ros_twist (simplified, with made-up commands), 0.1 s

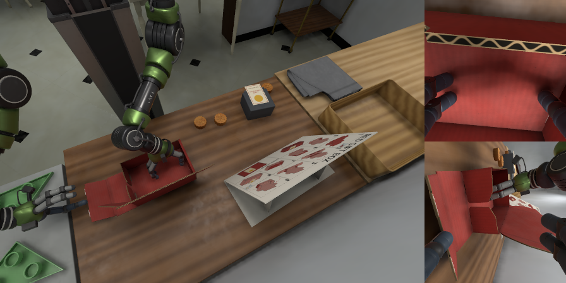R 412 -259 106, -1 97 -23, 0 23 97, 97, tips 0 -56 146, 12 58 147, -12 57 147. L 405 32 20, 21 -3 -98, -1 100 -3, 91, tips 0 56 145, 12 -53 146, -12 -51 147. Base. Camera 700 58 736, -41 23 -88, 43 90 3

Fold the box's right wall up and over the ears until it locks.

right_twist: {linear: {x: -0.002, y: 0.084, z: 0.034}, angular: {x: -0.40, y: -0.04, z: 0.01}}
right_gripper: {position: 0.096}
right_thumb: {thumb_x: 0.000, thumb_y: 0.000, thumb_z: 0.000}
right_index: {index_x: 0.000, index_y: 0.000, index_z: 0.000}
right_middle: {middle_x: 0.000, middle_y: 0.000, middle_z: 0.000}
left_twist: {linear: {x: 0.000, y: 0.000, z: 0.000}, angular: {x: 0.00, y: 0.00, z: 0.00}}
left_gripper: {position: 0.074}
left_thumb: {thumb_x: 0.000, thumb_y: 0.035, thumb_z: 0.004}
left_index: {index_x: 0.000, index_y: 0.000, index_z: 0.000}
left_middle: {middle_x: 0.000, middle_y: -0.027, middle_z: 0.000}
cmd_vel: {linear: {x: 0.000, y: 0.000}, angular: {z: 0.00}}
